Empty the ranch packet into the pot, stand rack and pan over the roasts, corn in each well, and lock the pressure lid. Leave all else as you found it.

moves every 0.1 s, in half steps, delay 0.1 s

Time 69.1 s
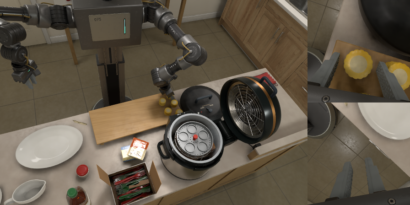C555 R372726419500600500477500403022e321649450 L558794467539590519544500410063e571687453

L500500500500500500478
hold
hold
hold
hold
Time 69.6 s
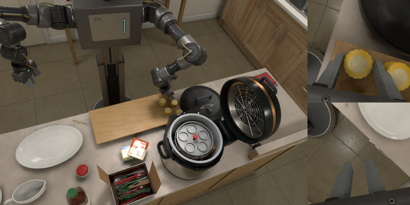C555 R372726419500600500477500403022e321649450 L558794466539590519544500410044e571687453

hold
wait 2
L500486500
L501470498
L503448490501506503500
L504430481501512505500e515428514
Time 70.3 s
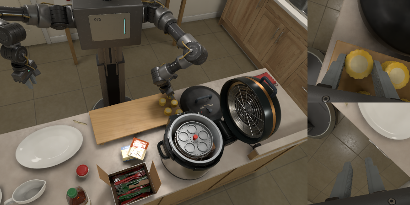C555 R372726419500600500477500403022e321649450 L558791466539590519544500410044e571684454

L511410462500524507500e520408524
L518398443499534509500e525398536
L520394432501540510500e526400546
L520392428501544510500e525404552
L521392426499546509500e521414555
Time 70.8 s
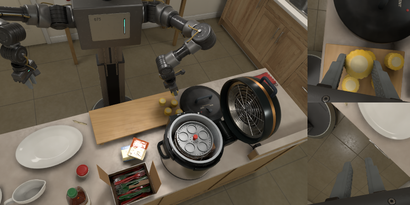C555 R372726419500600500477500403022e321649450 L561768455536593510521502402044e577661461

L523394423499546506500
L526402415497548505500
L530412404497552505500
L532426393496554502500e502468524
L534442385496554500500e493480508
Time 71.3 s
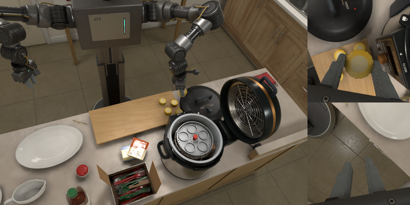C555 R372726419500600500477500403022e321649450 L567741434531595494478501402044e582644474

L535460376496554500500e492500493
L537474373496554500500e496526479
L539492369494552499500e497548466
L538506371493548496500e491556457
L540516372492546493500e480562448
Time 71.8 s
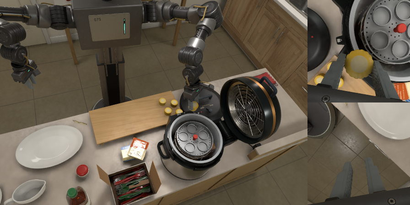C555 R372726419500600500477500403022e321649451 L577731402523595478436498424044e580646471

L537522373491546492500e465558442
L538522376491544492500e455562440
L534522382491542492500e439572431
L526532406492532493500e440576440
L518546431492524493500e446578451
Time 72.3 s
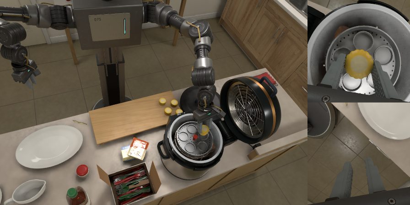C555 R372726419500600500477500403022e321649450 L587735370516592464411498455044e570662456

L511548462496514495500e463562468
L504540486e483538485
L499524497
L500510500
L500502500498500499500
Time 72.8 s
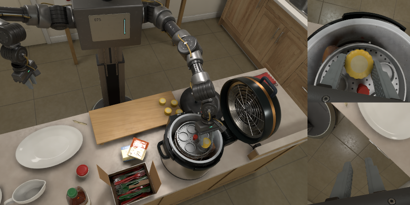C555 R372726419500600500477500403022e321649450 L590744360515590460406500465044e561675448

hold
hold
hold
L499512502
L496524502
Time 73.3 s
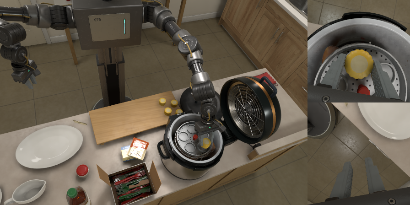C555 R372726419500600500477500403022e321649450 L590745360515590459406500465044e562675449

L497532501
L500532500
L500530500
L500524500
L500512500
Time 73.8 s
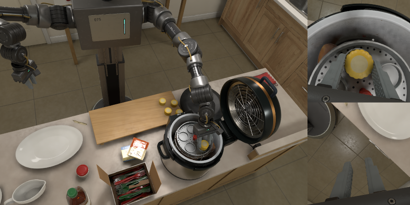C555 R372726419500600500477500403022e321649451 L589752360515590459406500465044e562679448

L499504502500500500508
hold
hold
hold
hold
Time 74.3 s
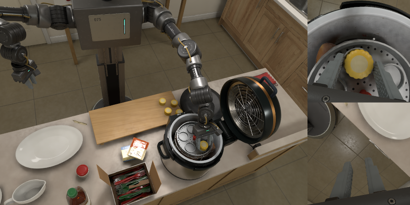C555 R372726419500600500477500403022e321649451 L589754360515590459406500465052e562680448

hold
L500488500
L499470502
L497446505
L496432514500502500503
L484442542502506501500
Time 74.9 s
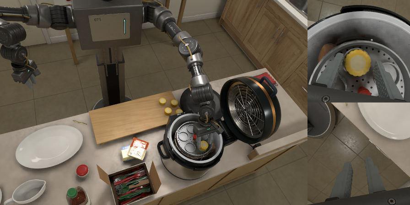C555 R372726419500600500477500403022e321649450 L589748360515590459406500465052e563676449

L470460568503512502504e586448566
L461474591502518501500e602466583
L455484609502522501503
L449494619503522499500
L444500623504524500500
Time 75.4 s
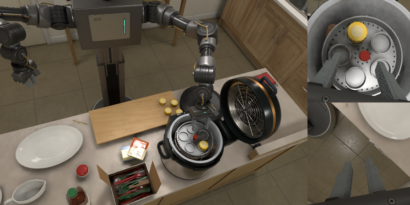C555 R372726419500600500477500403022e321649450 L581738378510590458403500477059e584664467

L444510620503524502500
L443520622503524502504
L447534618502524501500
L450544614501526503500e538522560
L452558611502526504500e534528556
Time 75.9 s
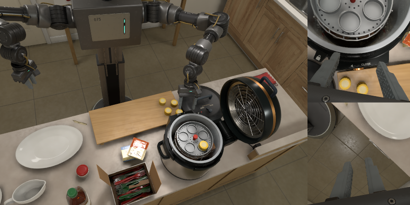C555 R372726419500600500477500403022e321649450 L567741409502591458400501498063e600665487

L452568607502526501500e529540545
L453580600502524501500e526550539
L457588591501524503500e521558534
L460594586501524503500e519562535
L462598582499524502500e515568533
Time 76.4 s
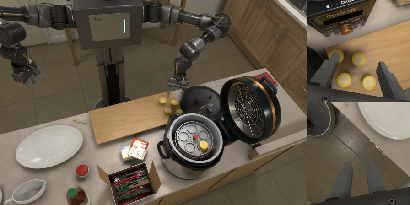C555 R372726419500600500477500403022e321649450 L555759436492591459402500520063e607676499

L465592577497522501500
L471578567497518501500
L477562554499514502500
L484540535499508502500
L491520518499504502500
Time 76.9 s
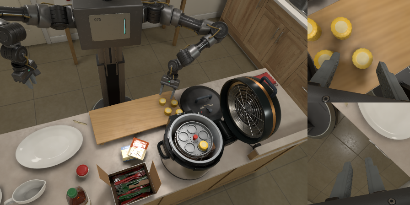C555 R372726419500600500477500403022e321649451 L547781454484590460407500537063e610692507

L497508505500502500500
hold
hold
hold
L498508496
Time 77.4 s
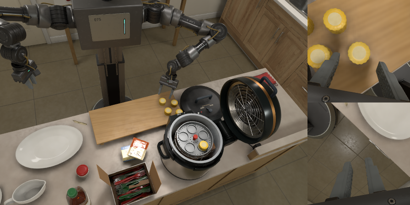C555 R372726419500600500477500403022e321649450 L545784457483590460408500539063e610695508

L496520491
L495534485
L494540482
L494536482
L496526488
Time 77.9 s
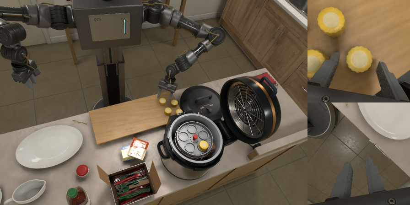C555 R372726419500600500477500403022e321649450 L544791453483590460408500539063e609699505

L496514495
hold
hold
L500498500500500500478
hold
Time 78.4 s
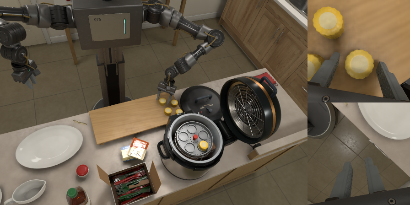C555 R372726419500600500477500403022e321649450 L544794452483590460408500539063e608701503

L500500500
hold
hold
hold
L500488500
L501474498e505476496
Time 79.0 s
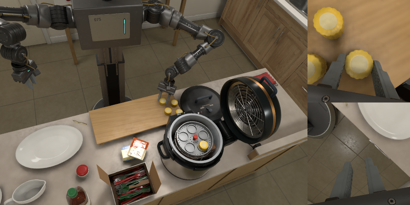C555 R372726419500600500477500403022e321649450 L544793452483590460408500539044e608701503

L502452492500498500500
L504434486500496500500
L509416470500490500500
L514402454503484499500
L518396443503482499500e487416459
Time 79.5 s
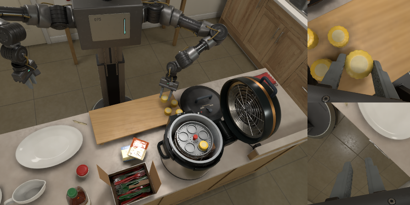C555 R372726419500600500477500403022e321649450 L545777448485590459406500534044e609691501

L519392437503480499500e480410460
L520392435503478499500e479412469
L520394435503478499500
L523400427501478498500
L526410418501478498500
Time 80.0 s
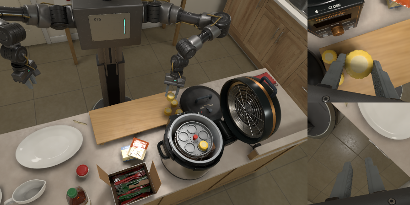C555 R372726419500600500477500403022e321649450 L551750431493591459401499516044e604670493

L529424405501476498500
L531436395500474500500e459456452
L532452389498476499500
L535468384498476499500
L535488384498476499500
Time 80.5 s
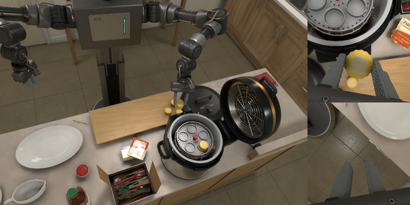C555 R372726419500600500477500403022e321649450 L559732405502591459400500494044e595658482

L536502382498478499500
L537512380497478498500
L537518380497478498500e422522420
L535522384497480498500e410526420
L533524391497482498500e400534421
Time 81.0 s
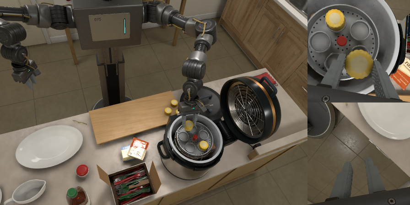C555 R372726419500600500477500403022e321649450 L568734374510591460403499474044e578660463

L525534417497486498500e413544436
L517544445497490498500
L512546472
L508536491
L504522500
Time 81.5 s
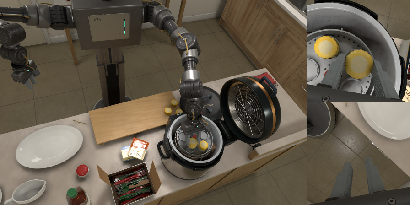C555 R372726418500600500477500403022e321649450 L573743358514590460406499465044e559671448

hold
hold
hold
hold
L500510500
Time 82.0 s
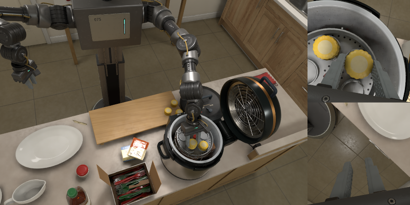C555 R372726419500600500477500403022e321649450 L573745358515590459406500465044e559672448

L500522500
L500532500
L501534498
L501528498
L500522500
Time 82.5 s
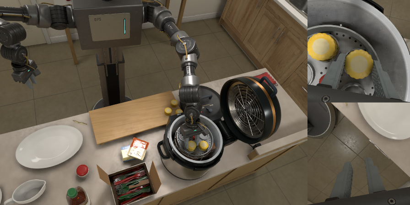C555 R372726419500600500477500403022e321649450 L573751358515590459406500465044e558676447

L499514502
L499504502500500500508
hold
hold
hold
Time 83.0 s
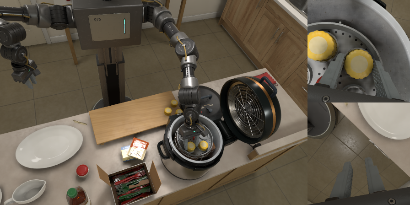C555 R372726419500600500477500403022e321649450 L573754358515590459406500465052e558678447

hold
hold
L500486500
L500470500
L500446504
L498430515500500500503
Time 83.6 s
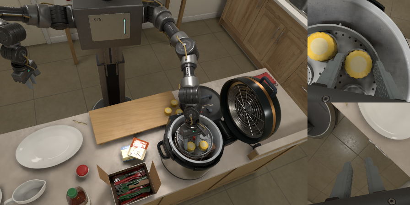C555 R372726419500600500477500403022e321649450 L573751358515590459406500465052e558676447

L496424542500498500500
L494432576502498501505
L491444604503496502500
L490456620505496503504
L488472628506496501500e576460579
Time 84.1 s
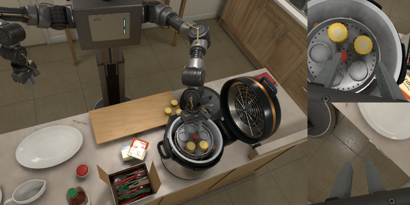C555 R372726419500600500477500403022e321649450 L571734371515590460407500464057e573661458

L487490630508496502500e567472575
L483510628507496504500e561490569
L484530626507494504500e556506562
L487552623508494502500e548516552
L489570615508494502503
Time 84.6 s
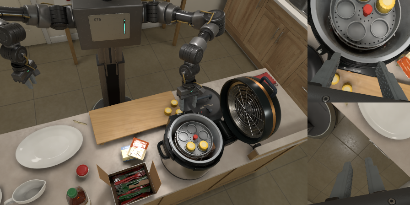C555 R372726419500600500477500403022e321649450 L567732404515592464408499460061e591656477

L490586601507496504500
L489596592505496503500
L491602584506496501500
L490606583506496501500
L489604580505496503500e515558509
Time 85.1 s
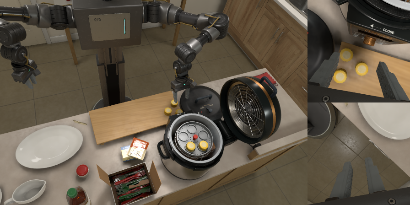C555 R372726419500600500477500403022e321649451 L565754430515594469410500456064e599668485

L490602578505496503500
L493590570503496502500
L495578562503496502500
L495554544
L497534528
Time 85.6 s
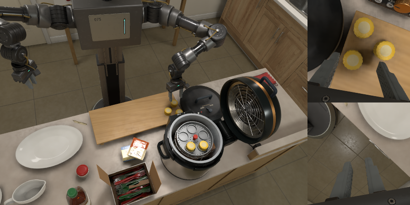C555 R372726419500600500477500403022e321649450 L563779449514595473412500453064e603683488

L497516512
hold
hold
hold
hold
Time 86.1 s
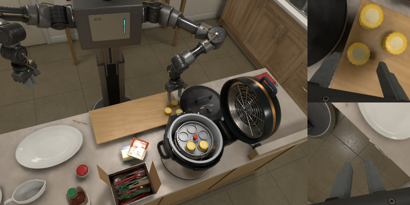C555 R372726419500600500477500403022e321649450 L562784453514595474412500453064e603687489

L504510498
L505520496
L505534491
L506540490
L506538490
L504528493
